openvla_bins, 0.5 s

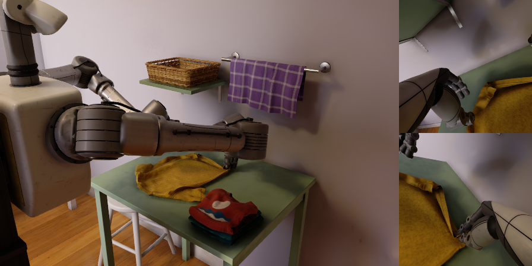R 119 134 1403, -7 95 29, 19 -27 94, 0, tips 18 46 134, 27 55 136, 5 54 137, -11 51 131. L -100 49 1458, 9 88 47, -33 48 -82, 40, tips 14 -23 134, 25 -79 135, 7 -79 135, -11 -79 131. Base. Camera 662, 0 -93 -36

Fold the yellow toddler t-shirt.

128 128 128 128 128 128 0 128 128 128 128 128 128 128 128 128 128 128 128 95 124 114 128 189 162 97 128 128 128 128 128 128 128 128 128 128 128 128 128 128 128
